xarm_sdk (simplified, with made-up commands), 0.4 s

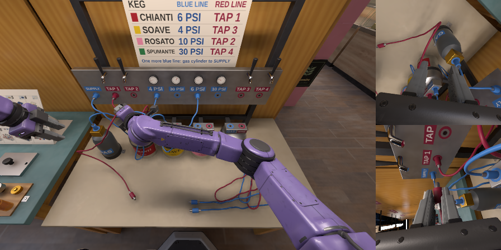R 553 274 350, 70 66 -25, -1 -34 -94, 16. L 456 477 330, 31 -14 -94, 90 37 24, 38. Base. Head 1 48. Camera 129 1 738, 67 1 -74, 1 -100 0
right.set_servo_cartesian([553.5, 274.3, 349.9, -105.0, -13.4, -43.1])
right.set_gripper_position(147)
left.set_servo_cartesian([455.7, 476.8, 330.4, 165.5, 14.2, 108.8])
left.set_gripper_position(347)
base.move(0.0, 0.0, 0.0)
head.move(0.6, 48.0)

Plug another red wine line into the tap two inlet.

right.set_servo_cartesian([645.5, 261.3, 321.6, -104.3, -13.6, -42.5])
right.set_gripper_position(0)
left.set_servo_cartesian([455.7, 477.1, 330.4, 165.5, 14.2, 108.8])
base.move(0.2, 0.0, 0.0)
